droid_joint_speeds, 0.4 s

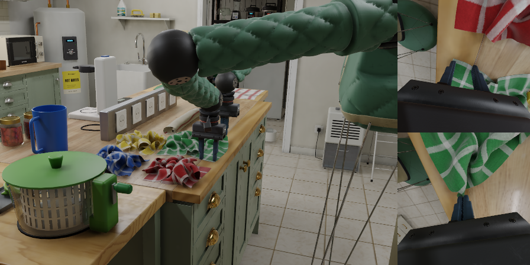R joints 82 49 -111 121 71 -70 -13, 599 -188 947, 0 0 -100, 100 -1 0, 2. L joints 81 34 -112 117 69 -70 -3, 593 55 924, 0 0 -100, 100 -1 0, 38. Torso joints 858. Base. Camera 218 1317 1400, 30 -91 -28, -95 -32 2

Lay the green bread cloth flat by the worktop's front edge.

[0.00, 0.00, 0.00, 0.00, 0.00, 0.00, 0.00, 1.00, 0.00, 0.00, 0.00, -0.01, 0.00, 0.00, -0.01, 0.71, 0.000, 0.000, 0.000, 0.000]
